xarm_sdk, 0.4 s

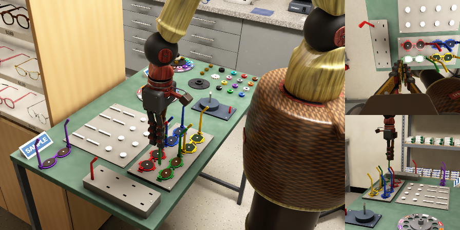R 469 154 153, 1 -1 -100, -42 -91 0, 3. Base. Camera 378 920 754, 6 -83 -55, -100 -9 3
arm.set_servo_cartesian([468.8, 154.5, 153.3, 179.9, -0.9, -24.9])
arm.set_gripper_position(17)
base.move(0.0, 0.0, 0.0)

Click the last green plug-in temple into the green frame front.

arm.set_servo_cartesian([467.8, 155.3, 116.4, 180.0, -0.8, -24.9])
arm.set_gripper_position(0)
